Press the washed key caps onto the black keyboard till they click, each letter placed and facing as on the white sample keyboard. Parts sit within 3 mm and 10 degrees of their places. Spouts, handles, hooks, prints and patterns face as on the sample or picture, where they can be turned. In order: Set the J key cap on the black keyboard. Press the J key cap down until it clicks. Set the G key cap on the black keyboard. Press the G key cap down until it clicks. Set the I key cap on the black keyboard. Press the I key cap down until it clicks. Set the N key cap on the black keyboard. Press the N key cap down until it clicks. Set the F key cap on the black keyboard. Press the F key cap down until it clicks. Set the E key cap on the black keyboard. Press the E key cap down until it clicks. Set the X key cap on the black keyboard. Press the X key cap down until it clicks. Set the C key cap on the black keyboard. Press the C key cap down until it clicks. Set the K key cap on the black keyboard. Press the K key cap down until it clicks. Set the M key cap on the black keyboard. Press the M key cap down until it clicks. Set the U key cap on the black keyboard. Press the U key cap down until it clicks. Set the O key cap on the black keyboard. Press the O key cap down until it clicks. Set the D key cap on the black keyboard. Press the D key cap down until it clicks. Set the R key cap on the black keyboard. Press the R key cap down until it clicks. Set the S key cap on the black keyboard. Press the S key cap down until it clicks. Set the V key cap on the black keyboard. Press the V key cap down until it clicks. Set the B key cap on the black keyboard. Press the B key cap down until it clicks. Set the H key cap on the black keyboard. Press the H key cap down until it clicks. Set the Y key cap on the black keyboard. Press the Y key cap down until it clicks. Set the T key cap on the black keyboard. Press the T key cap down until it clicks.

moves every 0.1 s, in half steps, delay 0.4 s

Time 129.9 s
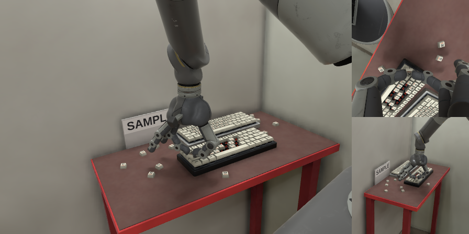C523 R504598414496600503413495548010t500480657i530611667m500513659r470611668e500464338

R569500547500448502500
R567500547500448500500
R559502543500454500500
R550506536500462500500
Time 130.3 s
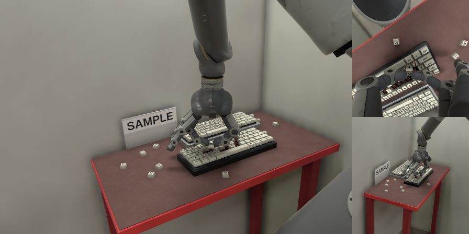C523 R519598425494600501401494509010t500480657i530611667m500512659r470611668e512464351

R536514525500472500500
R522518514502484500500
R509514508502494500500
R502506502500498500500
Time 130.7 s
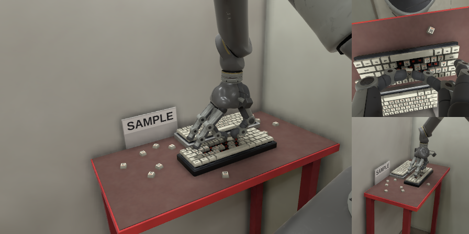C523 R533598435494600498405493471010t500480657i530611667m500512659r470611668e523466363

R500502500
hold
hold
hold
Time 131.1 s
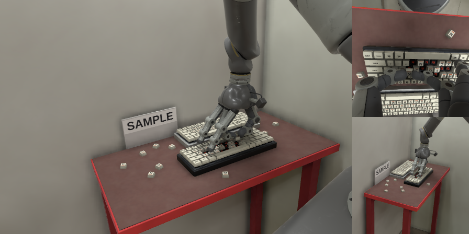C523 R539602439494600497410493457010t500480657i530611667m500512659r470611668e528469368

R499500496
R499502494
R501504496
R500506500
R500506500
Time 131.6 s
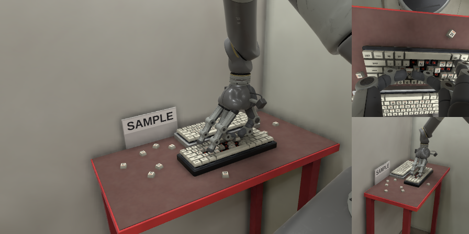C523 R539602439494600497410493457010t500480657i530611667m500512659r470611668e528469368

R500504500
hold
hold
hold
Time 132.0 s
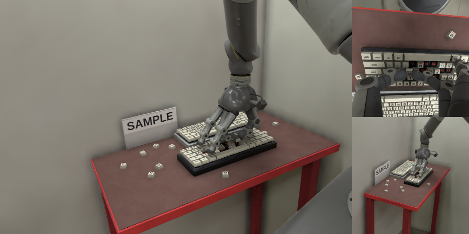C523 R539603438494600497410493457010t500480657i530611667m500512659r470611668e528469368

R500502500t500501500m500499500
Rt500499500m500499500
Rt500498500m500502500
Rt500497500m500503500
Rt500492500i500504497m500511500r500505497
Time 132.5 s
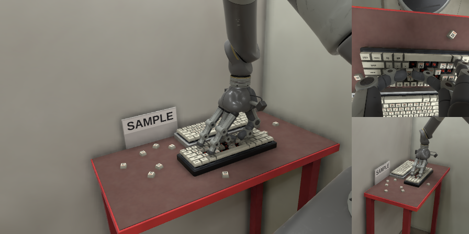C523 R539603438494600497410493457010t500480657i530611667m500512659r470611668e527469368

R500498500t500494500i500509494m500511500r500509494
R498494500497502506500i500510493r500510492
R498492500496502509500i500508494r500508494
R500492500496500509500i500504496m500502501r500505495e513500506
